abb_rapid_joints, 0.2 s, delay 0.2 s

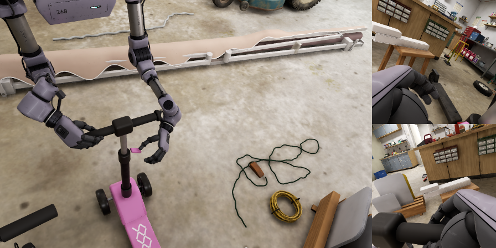R joints -2 -5 125 35 -77 25, 465 -99 753, 3 78 -63, 100 -4 0, 16, tips 15 29 124, 22 65 126, 5 55 126, -11 50 121, -29 53 109. L joints 7 1 78 67 -54 -7, 504 73 566, -5 -88 -47, -100 5 1, 51, tips 15 -14 124, 23 -79 125, 5 -80 125, -14 -80 122, -35 -80 110. Torso joints 277. Base. Camera 1044 -214 1549, -48 42 -77, 51 85 15
T_ROB_R: MoveAbsJ [-1.8,-4.9,124.8,34.6,-77.0,24.8], vmax, fine, tool0;
T_ROB_R: g_MoveTo 16.1;
T_ROB_R: Set_thumb [14.5,28.8,123.9];
T_ROB_R: Set_index [22.0,64.8,125.8];
T_ROB_R: Set_middle [5.0,55.2,125.8];
T_ROB_R: Set_ring [-11.0,50.0,120.8];
T_ROB_R: Set_little [-29.3,53.1,109.3];
T_ROB_L: MoveAbsJ [6.8,1.1,77.9,67.4,-53.6,-7.3], vmax, fine, tool0;
T_ROB_L: g_MoveTo 50.6;
T_ROB_L: Set_thumb [15.2,-14.0,124.2];
T_ROB_L: Set_index [23.4,-79.4,125.3];
T_ROB_L: Set_middle [5.0,-79.8,125.2];
T_ROB_L: Set_ring [-13.7,-79.9,121.7];
T_ROB_L: Set_little [-34.9,-79.8,109.7];
Set_torso [277.3];
Set_base [0.0,0.0,0.0];

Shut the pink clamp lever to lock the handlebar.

T_ROB_R: MoveAbsJ [-1.7,-4.8,125.0,34.6,-77.1,25.0], vmax, fine, tool0;
T_ROB_R: g_MoveTo 1.1;
T_ROB_R: Set_thumb [21.7,71.2,102.0];
T_ROB_R: Set_index [20.0,36.1,112.8];
T_ROB_R: Set_middle [5.0,43.8,119.7];
T_ROB_R: Set_ring [-11.0,51.0,121.2];
T_ROB_R: Set_little [-30.3,53.1,109.3];
T_ROB_L: MoveAbsJ [9.0,-0.9,69.7,69.6,-50.7,-14.2], vmax, fine, tool0;
T_ROB_L: Set_thumb [14.9,-14.0,124.2];
T_ROB_L: Set_index [23.8,-80.0,125.6];
T_ROB_L: Set_middle [5.0,-80.3,125.2];
T_ROB_L: Set_ring [-13.8,-80.0,121.7];
T_ROB_L: Set_little [-35.3,-79.9,109.7];
Set_base [0.0,-0.1,0.0];
